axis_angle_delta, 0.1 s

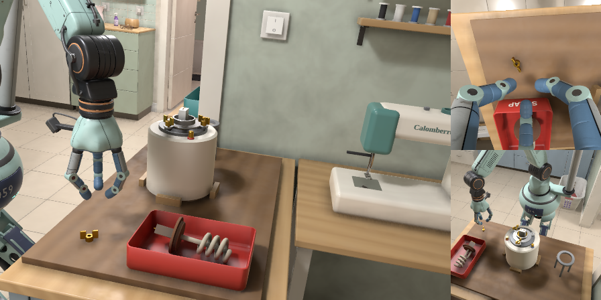R 408 -193 123, 0 1 -100, 52 85 1, 29, tips 0 -23 147, 19 11 147, -19 12 146. Base. Camera 760 -838 494, -16 92 -36, 97 21 10

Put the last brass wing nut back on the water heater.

position: -0.6 -2.0 -3.8; rotation: -0.74 -0.03 -0.68 0.8; gripper: 3.0; thumb: 0.0 0.0 0.0; index: 0.1 0.1 0.0; middle: -0.1 0.1 0.0
base: 0.0 0.0 0.0
